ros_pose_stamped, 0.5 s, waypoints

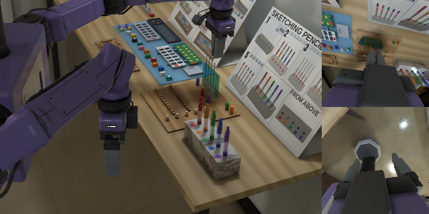R 341 -202 246, 0 0 -100, 0 -100 0, 94. L 596 416 160, 0 0 -100, 42 -91 0, 9. Base. Camera 442 -1065 953, -1 83 -56, 100 2 2
right_pose: {position: {x: 0.3407, y: -0.2018, z: 0.2456}, orientation: {x: -1.000, y: -0.001, z: 0.000, w: 0.001}}
right_gripper: {position: 0.0940}
left_pose: {position: {x: 0.5960, y: 0.4158, z: 0.1604}, orientation: {x: -0.977, y: -0.213, z: 0.001, w: 0.000}}
left_gripper: {position: 0.0088}
base: {forward: 0.0000, left: 0.0000, turn_left: 0.000}

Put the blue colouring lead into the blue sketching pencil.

right_pose: {position: {x: 0.3408, y: -0.2018, z: 0.2457}, orientation: {x: -1.000, y: -0.001, z: -0.001, w: 0.001}}
left_pose: {position: {x: 0.5957, y: 0.4138, z: 0.1277}, orientation: {x: -0.977, y: -0.213, z: 0.001, w: 0.000}}
left_gripper: {position: 0.0094}
base: {forward: -0.0001, left: 0.0000, turn_left: 0.000}
